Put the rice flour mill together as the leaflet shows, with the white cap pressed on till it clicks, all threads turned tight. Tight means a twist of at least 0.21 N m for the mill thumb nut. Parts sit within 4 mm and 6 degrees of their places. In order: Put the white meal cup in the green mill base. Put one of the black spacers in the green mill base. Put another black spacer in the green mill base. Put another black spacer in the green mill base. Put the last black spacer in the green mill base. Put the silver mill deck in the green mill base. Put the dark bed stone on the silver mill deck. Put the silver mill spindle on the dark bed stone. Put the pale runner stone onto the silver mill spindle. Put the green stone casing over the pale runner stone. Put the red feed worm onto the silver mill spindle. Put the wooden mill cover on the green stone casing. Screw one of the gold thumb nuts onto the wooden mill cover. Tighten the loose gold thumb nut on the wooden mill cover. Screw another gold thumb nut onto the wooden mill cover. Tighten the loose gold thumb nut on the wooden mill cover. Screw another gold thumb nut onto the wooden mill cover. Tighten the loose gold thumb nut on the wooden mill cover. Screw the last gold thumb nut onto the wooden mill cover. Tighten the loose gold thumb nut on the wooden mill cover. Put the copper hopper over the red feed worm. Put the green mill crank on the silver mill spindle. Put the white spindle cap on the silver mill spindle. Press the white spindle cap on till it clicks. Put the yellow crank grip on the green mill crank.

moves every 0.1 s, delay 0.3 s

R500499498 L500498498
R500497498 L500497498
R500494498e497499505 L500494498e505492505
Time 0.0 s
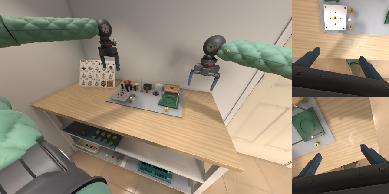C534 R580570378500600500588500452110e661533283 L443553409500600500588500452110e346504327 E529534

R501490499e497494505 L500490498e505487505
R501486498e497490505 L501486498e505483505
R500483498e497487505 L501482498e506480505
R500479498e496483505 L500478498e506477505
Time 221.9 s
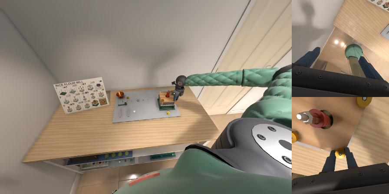C545 R570668408500600500579500561027e663560339 L318548285500600500589500545110e330500159 E474545

R500499499500555500500
R500499499500555500500
R500499499500555500500
R500499499500555500500
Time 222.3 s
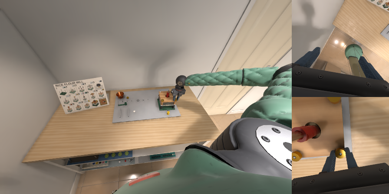C545 R570668408500600500600500500027e663559340 L318548285500600500589500545110e330500159 E474545

R500499499500554500500
R500499499500555500500
R500499499500555500500e497499505
R500499499500554500500
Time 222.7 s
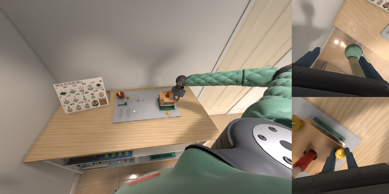C545 R570668408500600500568500426027e663560339 L318548285500600500589500545110e330500159 E474545

R500499499500555500500
R500499499500555500500
R500499499500556500500
R500499499500555500500
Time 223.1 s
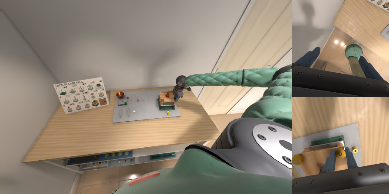C545 R570668408500600500491500400027e663560339 L318548285500600500589500545110e330500159 E474545

R500499499500554500500e496500506
R500499499500555500500
R500499499500555500500
R500499499500555500500
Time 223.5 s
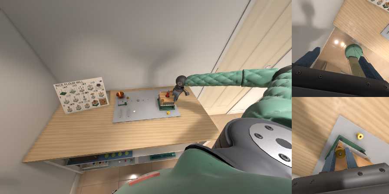C545 R570668408500600500420500440027e663560339 L318548285500600500589500545110e330500159 E474545

R500499499500556500500
R500499499500556500500e497499505
R500499499500555500500
R500499499500555500500
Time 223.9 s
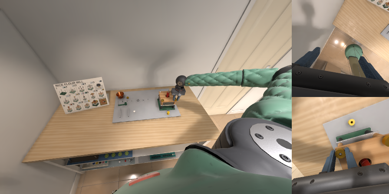C545 R570668408500600500402500519027e663560339 L318548285500600500589500545110e330500159 E474545

R500499499500555500500
R500499499500556500500
R500499499500551500500
R500499499500533500500
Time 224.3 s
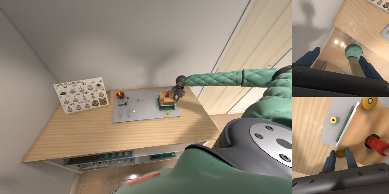C545 R570668408500600500448500586027e663561339 L318548285500600500589500545110e330500159 E474545

hold
hold
R500499499500500500500
hold
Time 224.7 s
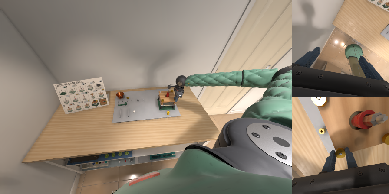C545 R570668408500600500505500600027e663561339 L318548285500600500589500545110e330500159 E474545

R500499499500500500510
R500499499500500500508
hold
hold
R500498499500496500500e496499506
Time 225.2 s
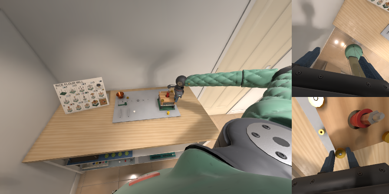C545 R570668408500600500506500600037e663561339 L318548285500600500589500545110e330500159 E474545

R500498499500478500500e496498506
R500498499500459500500
R501499498500450500500
R501499498500449500500
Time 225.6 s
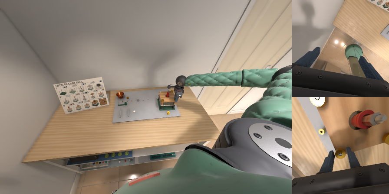C545 R570668408500600500491500600035e663560339 L318548285500600500589500545110e330500159 E474545

R500499499500448500500
R500499499501448500500
R501498499501449500500e497498505
R501498499500449500500
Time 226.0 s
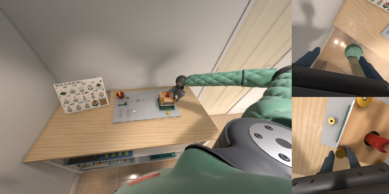C545 R570668408500600500424500565035e663561339 L318548285500600500589500545110e330500159 E474545

R500498499500448500500
R500499498500449500500
R500499499500449500500
R500499499500448500500
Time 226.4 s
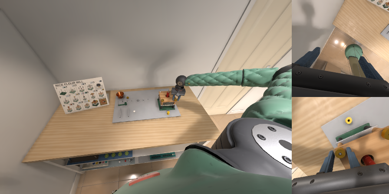C545 R570668408500600500400500493035e663560339 L318548285500600500589500545110e330500159 E474545

R501498499500449500500
R501498499500448500500e497498505
R500499499500449500500
R500498500500448500500
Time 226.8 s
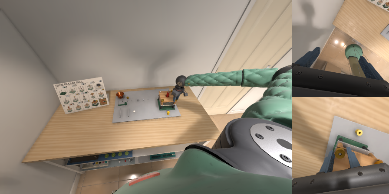C545 R570668408500600500435500424035e663560339 L318548285500600500589500545110e330500159 E474545

R501499499500448500500
R501499499500449500500
R500499499500450500500
R500498499500449500500e496499506
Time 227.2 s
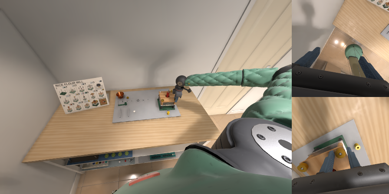C545 R570668408500600500508500400035e663560339 L318548285500600500589500545110e330500159 E474545

R500498499500448500500
R500498499500448500500
R500499499500448500500
R500499499500448500500
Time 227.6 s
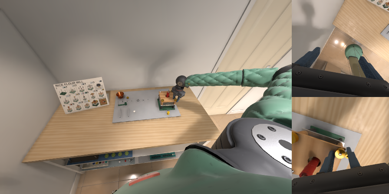C545 R570668408500600500575500434035e663560339 L318548285500600500589500545110e330500159 E474545

R500499499500448500500e496499506
R500499499500448500500
R500498499500449500500
R501499498500452500500
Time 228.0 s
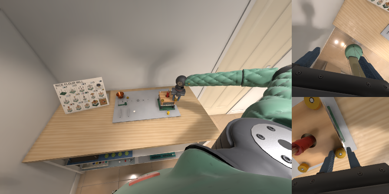C545 R570668408500600500600500508035e663560340 L318548285500600500589500545110e330500159 E474545

R500498499500471500500
hold
hold
R501499499500500500465
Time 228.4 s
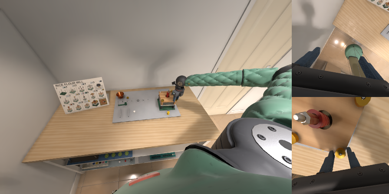C545 R570668408500600500575500566035e663560339 L318548285500600500589500545110e330500159 E474545

hold
hold
hold
R500499499501504500500
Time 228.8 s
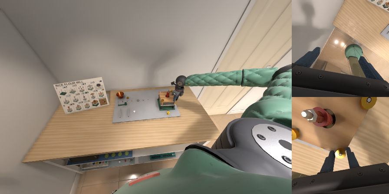C545 R570668408500600500574500567027e663560340 L318548285500600500589500545110e330500159 E474545

R500499499501523500500
R500499499500544500500e497497506
R500499499500553500500
R500499499500555500500
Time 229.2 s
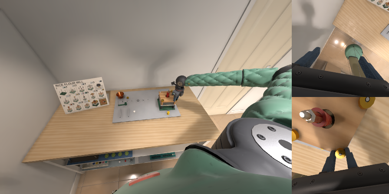C545 R570668408500600500584500555027e663560339 L318548285500600500589500545110e330500159 E474545

R500499499500556500500
R500499499500555500500
R500499498500554501500
R500498498500554501500
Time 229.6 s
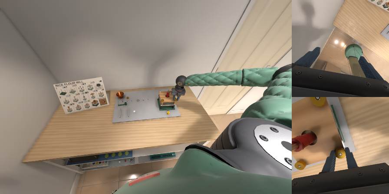C545 R570668408500600500597500476027e663559340 L318548285500600500589500545110e330500159 E474545

R500498498500556500500e497499505
R500498498500555500500
R500498499500555500500
R500498499500555500500
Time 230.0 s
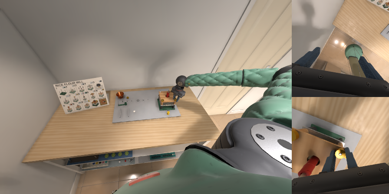C545 R570668408500600500548500412027e663560339 L318548285500600500589500545110e330500159 E474545

R500498499500556500500
R500498499500555500500
R500498499500556500500e496499506
R500499499500552500500
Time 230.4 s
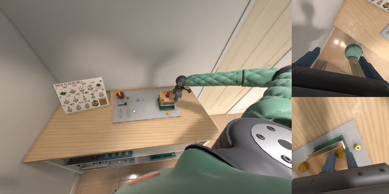C545 R570668408500600500468500405027e663560339 L318548285500600500589500545110e330500159 E474545

R500499499500532500500
hold
hold
hold
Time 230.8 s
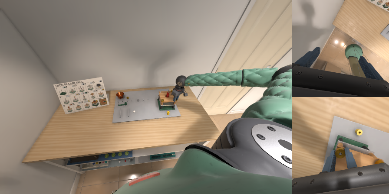C545 R570668408500600500415500447026e663560340 L318548285500600500589500545110e330500159 E474545

R500499498500520500500
R500499498500536500500
R500499499500527500500
hold
